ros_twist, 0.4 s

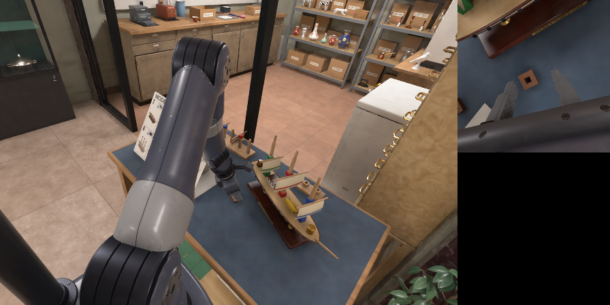R 519 182 835, 40 -17 -90, -55 -83 -9, 54. Base. Camera 20 -192 1506, 59 52 -62, 70 -71 8

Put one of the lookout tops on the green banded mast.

twist: {linear: {x: 0.029, y: 0.041, z: -0.067}, angular: {x: -0.25, y: -0.03, z: 0.41}}
gripper: {position: 0.054}
cmd_vel: {linear: {x: 0.000, y: 0.000}, angular: {z: 0.000}}
